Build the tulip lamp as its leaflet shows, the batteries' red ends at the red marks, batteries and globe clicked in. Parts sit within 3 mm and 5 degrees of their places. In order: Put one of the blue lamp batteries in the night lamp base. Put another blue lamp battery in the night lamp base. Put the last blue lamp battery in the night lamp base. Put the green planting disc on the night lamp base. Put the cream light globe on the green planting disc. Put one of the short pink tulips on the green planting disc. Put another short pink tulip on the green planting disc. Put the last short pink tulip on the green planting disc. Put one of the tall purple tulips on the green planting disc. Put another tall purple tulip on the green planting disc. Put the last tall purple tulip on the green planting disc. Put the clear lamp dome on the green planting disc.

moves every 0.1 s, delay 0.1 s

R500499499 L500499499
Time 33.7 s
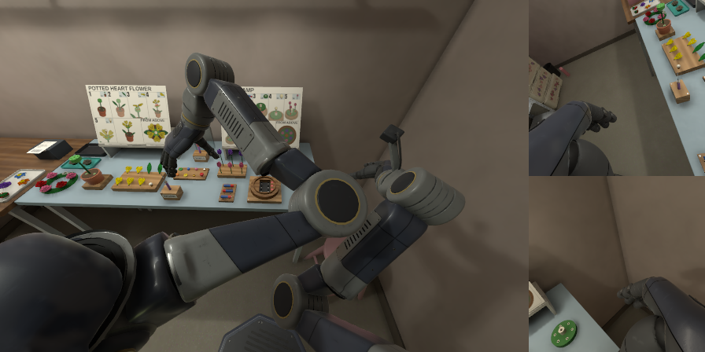C545 R564586337463568563589505546096t515488623i521606624m504606625r487607622l472604602e517610266 L452579343509598516596487525096t515512623i521394624m504394625r487393622l472396602e522555286

Rm500498500
Ri498500500m500481499r500489501l500498501
Ri496500500m500456485r500458494l502476507
Ri495500500m502444462r502436467l506446496
Rm502457456r503447447l507438468
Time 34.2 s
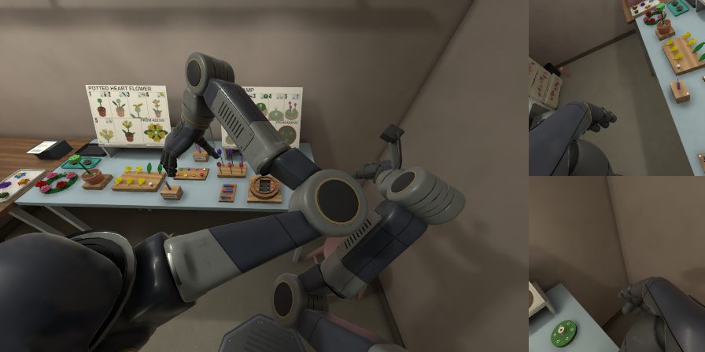C545 R564586337463568563589505546081t515488623i518606624m504563611r488565615l474579609e517610266 L452579343509598516596487525096t515512623i521394624m504394625r487393622l472396602e522555286

Ri498500500m502481467r502475453l504461454
Rr501496475l501488464
Rm500499493l501500483
Rm500500496r500501497l501500495
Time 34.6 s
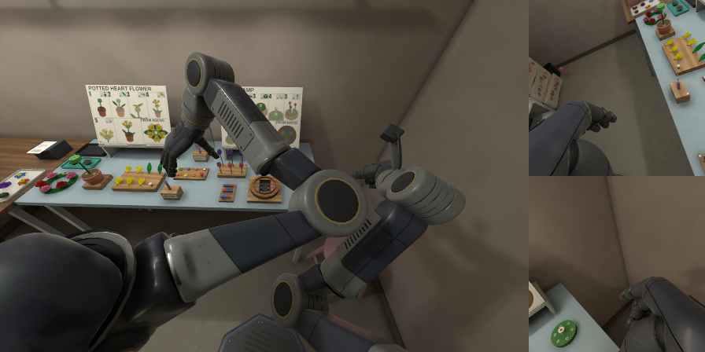C545 R564586337463568563589505546072t515488623i516605624m506544577r490540568l478539563e517610266 L452579343509598516596487525096t515512623i521394624m504394625r487393622l472396602e522555286

Rl501500496 Lm500502500
Rl500500498 Li498500500m500519499r500511501l500502501
Li496500500m500544485r500542494l502524507
Li495500500m502556462r502564467l506554496
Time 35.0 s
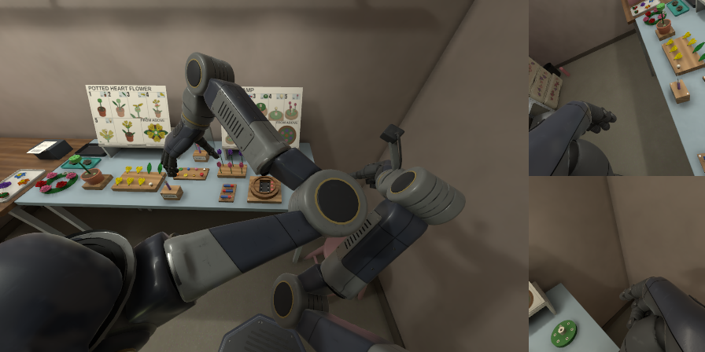C545 R564586337463568563589505546072t515488623i516605624m506544575r490541566l479539560e517610266 L452579343509598516596487525093t515512623i519394624m504414623r487408622l472401605e522555286

Lm502543456r503553448l507562468
Li498500500m502519467r502525453l504539454
Lr501504475l501512464
Lm500501494l501500483
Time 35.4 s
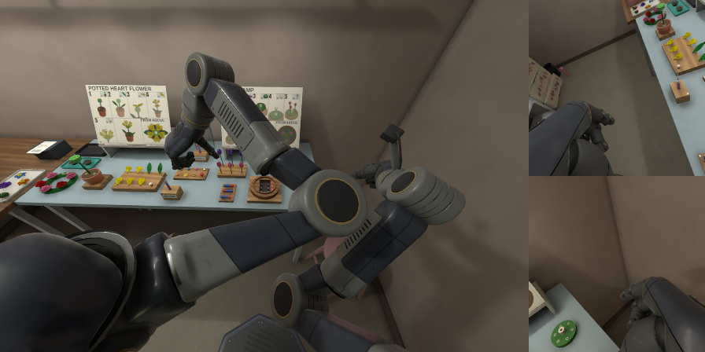C545 R564586337463568563589505546072t515488623i516605624m506544575r490541566l478539560e517610266 L452579343509598516596487525072t515512623i516395624m506456579r490460569l478461566e522555286

Lm500500496r500500497l501500495
R500497499 L500498498l501500496
R500491499e500492500 L500492498l500500498e500492501
R499484498e500484499 L500483499e500483501
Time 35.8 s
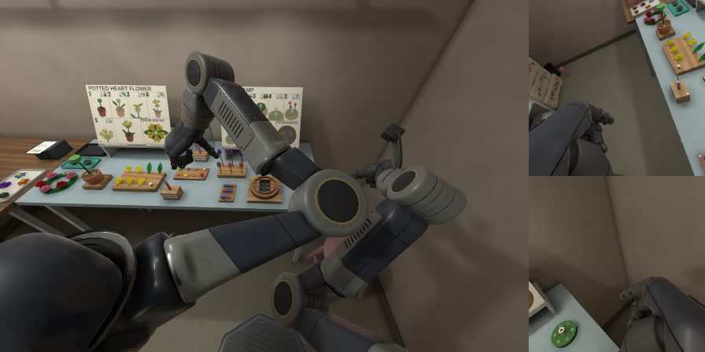C545 R564586337463568563589505546072t515488623i516605624m506544575r490541566l478539560e517609266 L452579342509598516596487525072t515512623i516395624m506456575r490460566l479461560e522555286

R499477498e500479501 L499477499e499478501
R500474498e500476504 L499474498e499477502
R500475499e500477503 L500475499e499478501
R500478500e500479501 L500478499e500479501
